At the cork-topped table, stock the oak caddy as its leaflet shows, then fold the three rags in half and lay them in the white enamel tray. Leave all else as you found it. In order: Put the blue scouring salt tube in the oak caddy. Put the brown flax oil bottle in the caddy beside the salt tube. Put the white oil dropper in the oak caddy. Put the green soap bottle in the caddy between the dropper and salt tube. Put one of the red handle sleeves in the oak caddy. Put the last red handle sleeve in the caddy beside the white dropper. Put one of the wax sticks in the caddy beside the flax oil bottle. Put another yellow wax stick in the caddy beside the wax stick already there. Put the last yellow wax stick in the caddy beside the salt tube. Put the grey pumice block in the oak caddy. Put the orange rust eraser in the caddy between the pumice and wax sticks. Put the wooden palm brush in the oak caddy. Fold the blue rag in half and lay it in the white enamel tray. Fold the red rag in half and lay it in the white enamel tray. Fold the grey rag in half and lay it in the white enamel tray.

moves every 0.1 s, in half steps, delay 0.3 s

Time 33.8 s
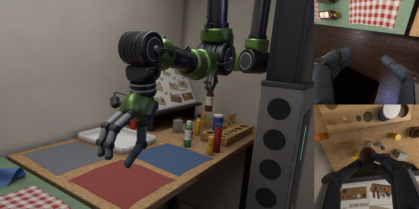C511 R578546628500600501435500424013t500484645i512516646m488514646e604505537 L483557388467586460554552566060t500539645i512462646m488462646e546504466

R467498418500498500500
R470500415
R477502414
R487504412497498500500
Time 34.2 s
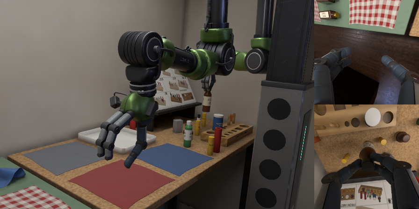C511 R572546615500600501436500423012t500485644i512516646m488513646e609504531 L483557388467586460554552567060t500539645i512462646m488462646e546504466

R501508412
R515510415499498501500
R528516417499498501500
R533524423
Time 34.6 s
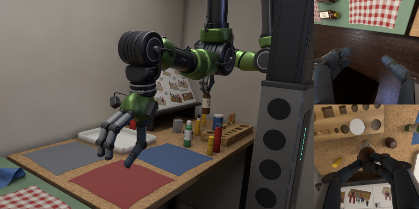C511 R569546600500600500436500423012t500485644i512516646m488513646e617503525 L483557388468586460554552567060t500539645i512462646m488462646e546504466

R532542435500498500500
R526556452
R516562470
R507558487t500513495i500487495
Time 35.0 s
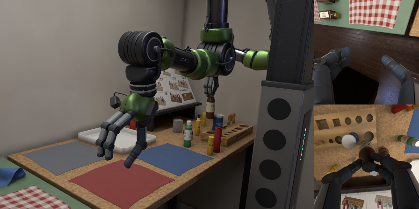C511 R573550588500600500437500422012t500485644i512516646m488513646e629498519 L483557388467586460554552567060t500539645i512462646m488462646e546504466

R501544496
R500530500
R500516500
hold
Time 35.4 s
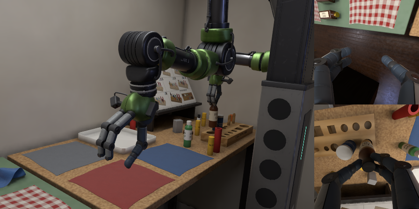C511 R575560584500600501437500422012t500485644i512516646m488513646e632497518 L483557388467586460554552567060t500539645i512462646m488462646e546504466

hold
hold
hold
hold
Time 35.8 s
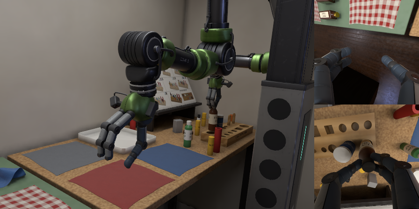C511 R575562584500600500437500422012t500485644i512516646m488513646e632497518 L483557388467586460554552567060t500539645i512462646m488462646e546504466

hold
R500500500
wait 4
R501500501499498501500
R501500501499498504500
R503502503497500506500
R503504503499500507500
R503506503499500507500
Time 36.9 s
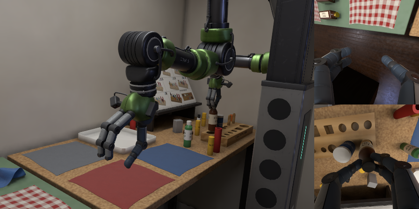C511 R575563584499600500438500422012t500485644i512516646m488513646e632497517 L483557388467586460554552567060t500539645i512462646m488462646e546504466

R501508501
R501508501
R500510500
R500512500
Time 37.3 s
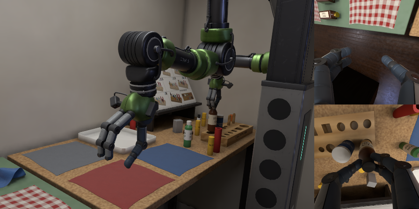C511 R575564585496600499438497422012t500485644i512516646m488513646e631497515 L483557388467586460554552567060t500539645i512462646m488462646e546504466

R501512499
R501512499
R501512499
R500512500
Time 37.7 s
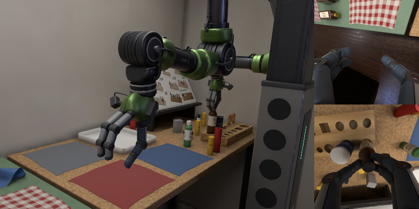C511 R575565585495600499438496422012t500485644i512516646m488513646e631497515 L483557388467586460554552567060t500539645i512462646m488462646e546504466

R500512500
R500512500
R501512501
R501512501
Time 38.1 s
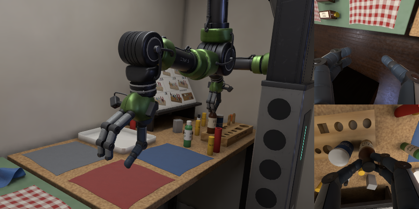C511 R575568585495600499438496422012t500485644i512516646m488513646e631497516 L483557388467586460554552567060t500539645i512462646m488462646e546504466

R500512500
R500512500
R501512499
R501510499
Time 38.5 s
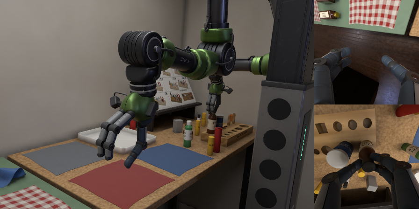C511 R575570585495600499438496422012t500485644i512516646m488513646e630497516 L483557388467586460554552567060t500539645i512462646m488462646e546504466

R501508499
R500506500
R500504500
R500504500
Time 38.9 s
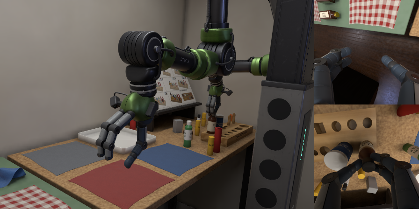C511 R575572585495600499438496422012t500485644i512516646m488513646e630497516 L483557388467586460554552567060t500539645i512462646m488462646e546504466

hold
R501502499
hold
hold
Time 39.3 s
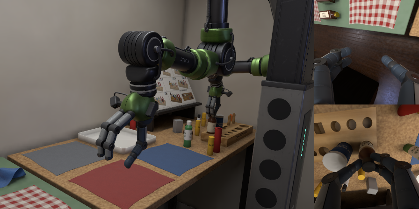C511 R575573585495600499438496422012t500485644i512516646m488513646e630497516 L483557388467586460554552567060t500539645i512462646m488462646e546504466

R501504501t500506498i500493498m500494498
Rt500499500i500499500m500499500
Rt500498500i500502500m500502500
Rt500498500i500503500m500503500
Rt500497500i500504500m500504500
Rt500493500i500508500m500510500
Rt500493501
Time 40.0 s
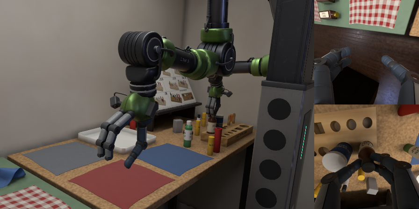C511 R575573585495600499438496422015t500483644i512517646m488514646e630497516 L483557388467586460554552567060t500539645i512462646m488462646e546504466

Rt500494501
hold
hold
Rt500499500
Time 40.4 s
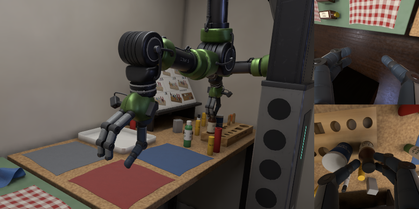C511 R575574585495600499438496422029t500477645i512524646m488523646e630497516 L483557388467586460554552567060t500539645i512462646m488462646e546504466

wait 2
R501494499
R501486499
R501472499
R500458500
R499440507
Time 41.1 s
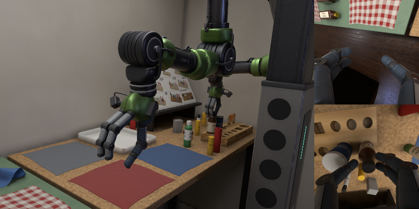C511 R575573585495600499438496422033t500474645i512525646m488525646e630497516 L483557388467586460554552567060t500539645i512462646m488462646e546504466

R496430516499502501500
R491444537500510500500
R485466559499520499500
R480490579500528497500
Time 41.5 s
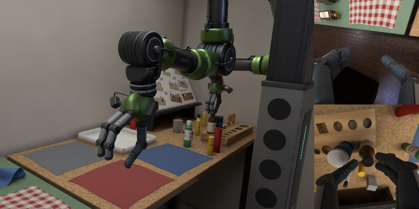C511 R575564586495600499438496422033t500474645i512525646m488525646e630497515 L483557388467586460554552567060t500539645i512462646m488462646e546504466

R478504586499534496500
R477512590500536494500
R478514589500538494500
R477516587500538494500
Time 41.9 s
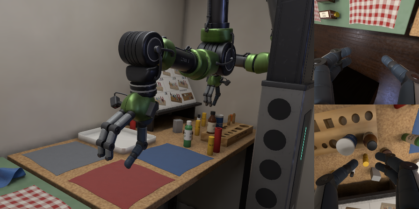C511 R573560594495600499430496429033t500474645i512525646m488525646e620501521 L483557388467586460554552567060t500539645i512462646m488462646e546504466

R479518585501538496500
R480530579501536496500
R482544571500530497500
R487560555500520497500
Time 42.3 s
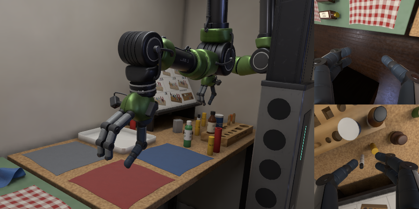C511 R568563609498600499416498445033t500474645i512525646m488525646e607505534 L483557388467586460554552567060t500539645i512462646m488462646e546504466

R491574540
R496582521
R500586508
R501576501
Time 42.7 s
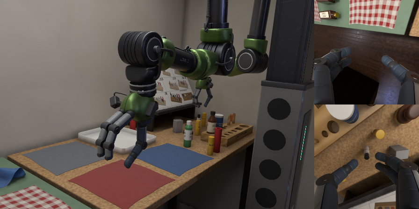C511 R565571620500600499409500459033t500474645i512525646m488525646e599505545 L483557388467586460554552567060t500539645i512462646m488462646e546504466

R501564499
R501546499
R501532499
hold
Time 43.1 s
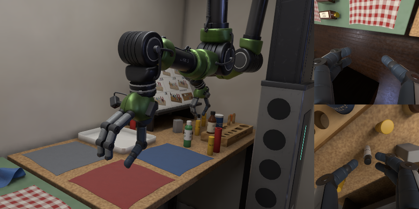C511 R565584622500600500408500460033t500474645i512525646m488525646e597505548 L483557388467586460554552567060t500539645i512462646m488462646e546504466

R501506499
hold
Rt500504500i500496500m500496500
Rt500505500
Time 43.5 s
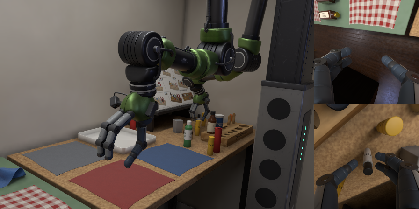C511 R565590622500600500408500460033t500474645i512525646m488525646e596505549 L483557388468586460554552567060t500539645i512462646m488462646e546504466

Rt500505500i500496500m500496500
Rt500505500i500496500m500496500
Rt500505500i500496500m500496500
Rt500505500i500496500m500496500
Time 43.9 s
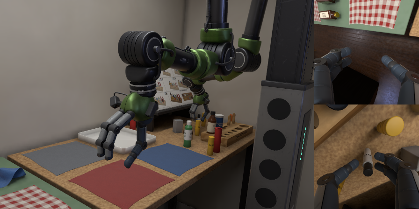C511 R565590622500600500408500460027t500478645i512522646m488522646e596505549 L483557388467586460554552567060t500539645i512462646m488462646e546504466

Rt500505500i500496500m500496500
Rt500505500i500496500m500496500
Rt500505500i500496500m500496500
Rt500501500i500500501m500495500
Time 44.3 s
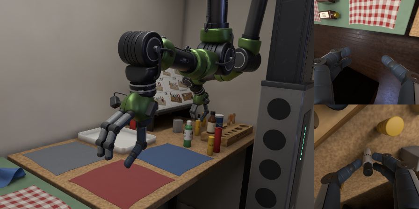C511 R565590622500600500408500460017t500484645i512518646m488517646e596505549 L483557388468586460554552567060t500539645i512462646m488462646e546504466

Rt500501500i500499500m500499500
Rt500505498i500496499m500497499
Rt500509496i500493497m500496498
Rm500495498
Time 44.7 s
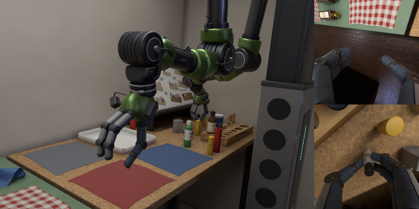C511 R565589622500600500408500460012t500486646i512516647m488514647e596505549 L483557388467586460554552567060t500539645i512462646m488462646e546504466

Rt500508497i500493498m500494498
Ri500493498
hold
hold
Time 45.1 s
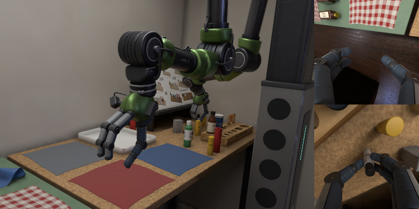C511 R565590622500600500408500460009t500488645i512515647m488514647e596505549 L483557388467586460554552567060t500539645i512462646m488462646e546504466

R501494499t500508497i500492497
R501488499m500493497
R501474499
R501460499
R501444499500502503500t500509497
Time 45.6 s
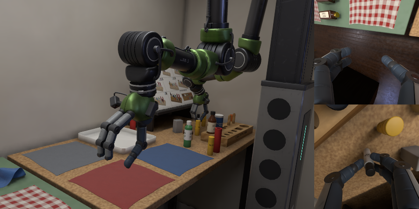C511 R565589622500600500408500460009t500488645i512515647m488514646e596505549 L483557388468586460554552567060t500539645i512462646m488462646e546504466

R504430499i500492497
R516424499500504503500
R528428497500504503500t500509496i500491497
R548444495497504503500t500510496m500492498
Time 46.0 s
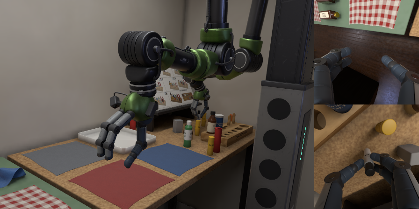C511 R565581622499600500408499461009t500488645i512515647m488513646e598505547 L483557388468586460554552566060t500539645i512462646m488462646e546504466

R565462495497504503500
R575480494497504503500m500492497
R581490494500504503500
R582496492500504503500
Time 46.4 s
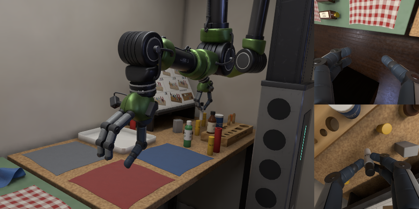C511 R571571622497600499407497463009t500488645i512515647m488513647e601505542 L483557388468586460554552567060t500539645i512462646m488462646e546504466

R583498494
R585500492501504501500
R583502494
R582508492500502500500
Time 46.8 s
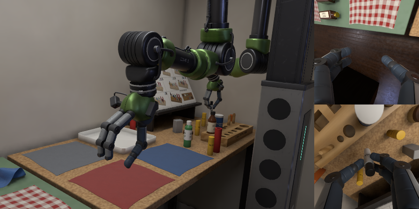C511 R586570621495600499407495465009t500488645i512515647m488513646e604505536 L483557388467586460554552567060t500539645i512462646m488462646e546504466

R578514494500502500500
R564524493
R544530496500502500500
R524530496
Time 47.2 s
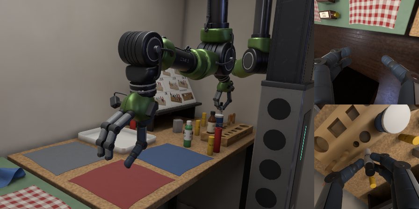C511 R597571620494600499406494466009t500488645i512515647m488513646e604505532 L483557388467586460554552567060t500539645i512462646m488462646e546504466

R511524497
R504514499
hold
hold
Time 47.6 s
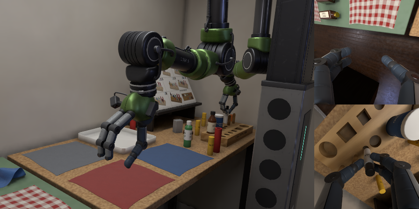C511 R603576620494600499406494467009t500488645i512515647m488513646e603505531 L483557388467586460554552567060t500539645i512462646m488462646e546504466

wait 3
R500500500
R500502500499500499500
R501504501
R501504501497500497500
R501506501
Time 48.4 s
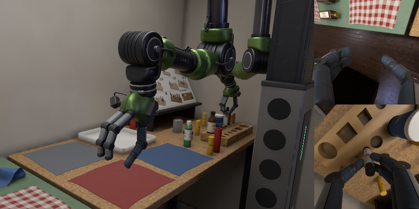C511 R603577620494600499406494467009t500488645i512515647m488513646e603505531 L483557388467586460554552567060t500539645i512462646m488462646e546504466

R500508500
R501512499
R501512499
R501512499
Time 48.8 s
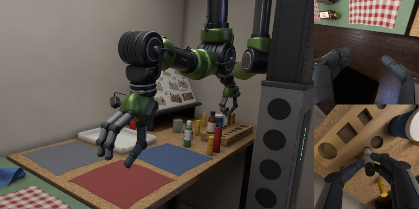C511 R603578620496600497406495467009t500488645i512515647m488513646e603505532 L483557388467586460554552567060t500539645i512462646m488462646e546504466

R500512500
R500514500
R500514500
R501514499
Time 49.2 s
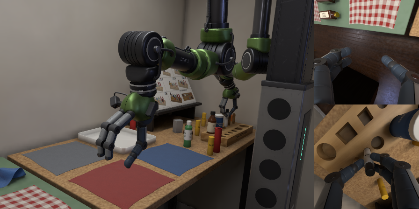C511 R603580620496600497406495467009t500488645i512515647m488513646e603505533 L483557388467586460554552567060t500539645i512462646m488462646e546504466

R501512499
R500512497
R501512499
R501512499
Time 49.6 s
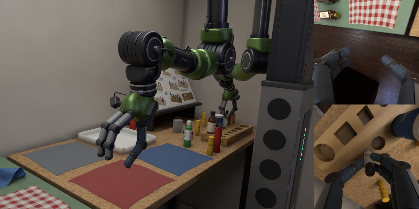C511 R603582620496600497406495467009t500488645i512515647m488513646e603505533 L483557388467586460554552567060t500539645i512462646m488462646e546504466

R500512500
R500512500
R500510500
R501508499
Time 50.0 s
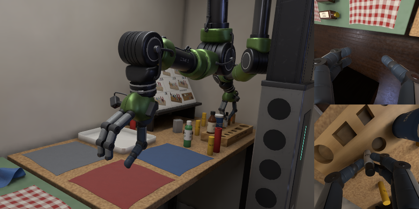C511 R603584620496600497406495467009t500488645i512515647m488513646e603505534 L483557388467586460554552567060t500539645i512462646m488462646e546504466

R501506499t500509496i500490496
hold
hold
R500504500
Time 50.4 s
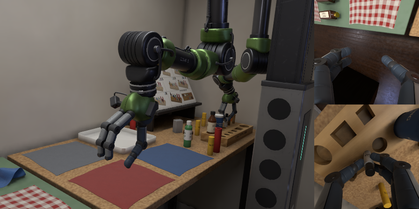C511 R603586620496600497406495467009t500488645i512515647m488513646e603505534 L483557388467586460554552567060t500539645i512462646m488462646e546504466

hold
hold
R501500499
hold
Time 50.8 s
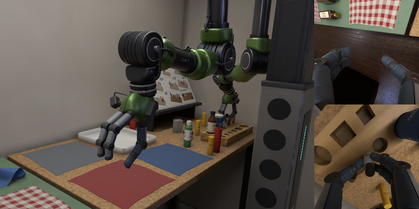C511 R603586620496600497406495467008t500488645i512515646m488513646e603505534 L483557388467586460554552567060t500539645i512462646m488462646e546504466

hold
hold
hold
hold
Rt500505498i500495498m500496498
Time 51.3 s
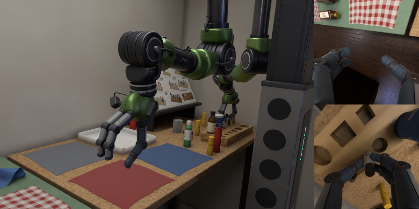C511 R603586620496600497406495467010t500488645i512515646m488513646e603505534 L483557388467586460554552567060t500539645i512462646m488462646e546504466

Rt500501500i500499500m500499500
Rt500499500i500501500m500501500
Rt500497500i500502500m500503500
Rt500496500i500504500m500504500
Rt500491500i500507500m500507500
Rt500492500i500507500m500507500
Rt500494500i500503500
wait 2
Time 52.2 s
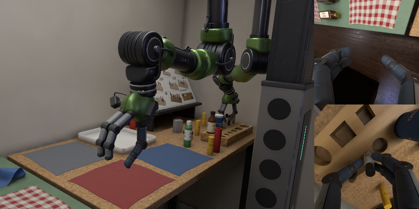C511 R603587620496600497406495467022t500481645i512521646m488519646e603505534 L483557388467586460554552567060t500539645i512462646m488462646e546504466

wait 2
R500492500
R501484499
R501470499
R501454499
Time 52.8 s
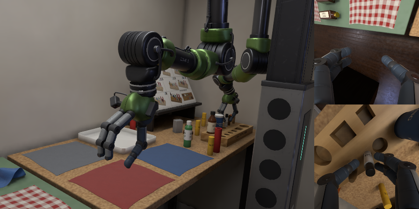C511 R603586620496600497406495467029t500477645i512523646m488523646e603505534 L483557388467586460554552567060t500539645i512462646m488462646e546504466

R500434500
R497420497
R486414494500498500500
R470418487500496500500
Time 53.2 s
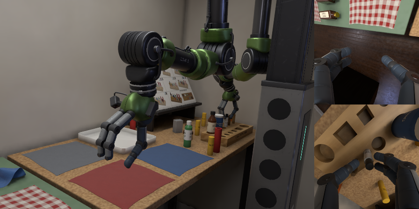C511 R603580620496600497406495467029t500477645i512523646m488523646e603505532 L483557388467586460554552567060t500539645i512462646m488462646e546504466

R449434480501490499500
R432456471501486499500t500499500
R420474467500482500500
R413484465500480500500t500499500i500501500m500501500
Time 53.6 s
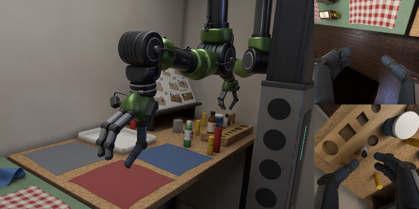C511 R599567618496600498407496465029t500477645i512523646m488523646e604504530 L483557388467586460554552567060t500539645i512462646m488462646e546504466

R411490464500476500500
R413492460500474500500t500499500i500502500m500502500
R416494454500472500500t500499500
R418494448500470500500t500498500i500502500
